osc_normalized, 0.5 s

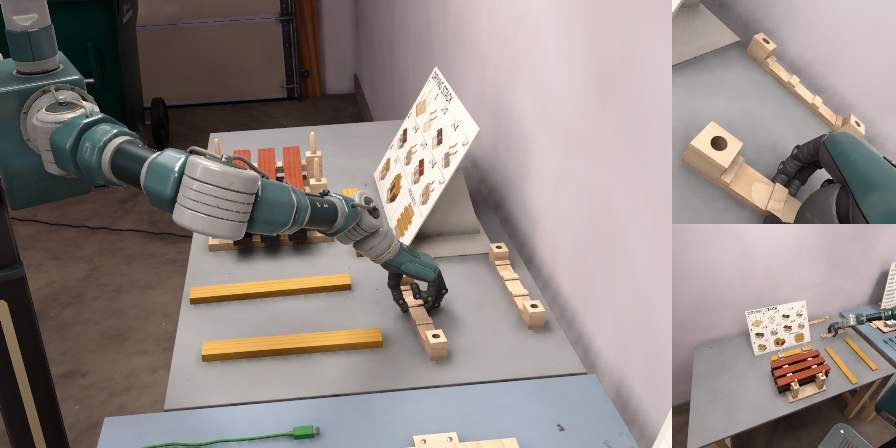R 551 -388 16, 1 0 -100, 96 -29 1, 23, tips 16 30 123, 24 68 125, 6 68 124, -10 40 64, -21 39 58. Base. Camera -91 -1406 796, 39 80 -46, 89 -46 -5

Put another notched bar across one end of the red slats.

[-0.075, 0.231, 0.242, 0.008, -0.009, 0.174, 0.85, 0.004, 0.041, -0.022, -0.003, -0.025, -0.008, -0.001, -0.023, -0.008, 0.001, -0.001, -0.028, 0.005, 0.008, -0.017, 0.000, 0.000, 0.000]
